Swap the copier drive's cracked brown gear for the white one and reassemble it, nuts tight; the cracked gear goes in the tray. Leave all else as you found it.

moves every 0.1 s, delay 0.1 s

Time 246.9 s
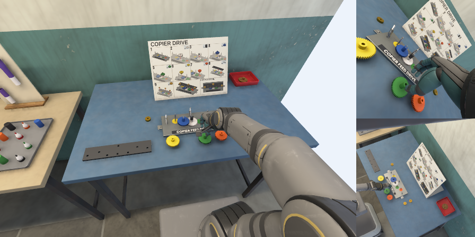C547 R528628353501600505484495599033t513516604i520562605m505562605e540551255 E491547

hold
hold
hold
R500507501t500505500i500496500m500495500
R500514501499500499500
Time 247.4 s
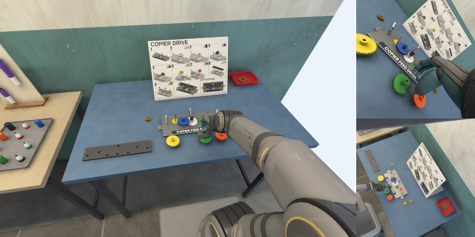C547 R529629353502600505485495599033t513516604i520562605m505562605e540551254 E491547

R500519501i500496500
R500518500t500503500i500496500m500495500
R500513500t500503500i500496500m500495500
R500508500i500496500
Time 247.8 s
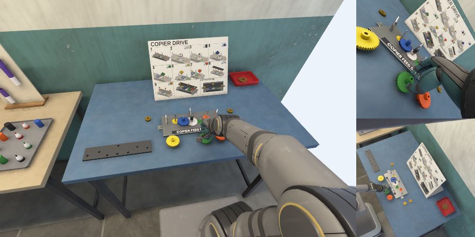C547 R529635353502600504485496599022t513521604i520557605m505555605e539550257 E491547

Rt500503500i500496500m500495500
Rt500503500i500496500m500495500
Rt500503500i500496500m500495500
Rt500503500i500495500
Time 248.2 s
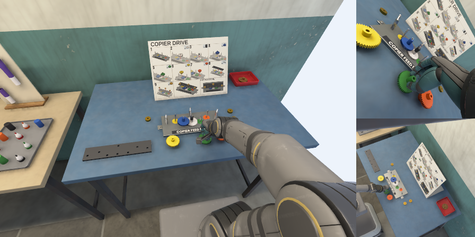C547 R529636352502600505485496599015t513524604i520553605m505550605e539550258 E491547

Rt500503500i500496500
R500498501t500504500
R500490501t500502499i499499499m500498499
R500478502t500506498i499498499m500496498
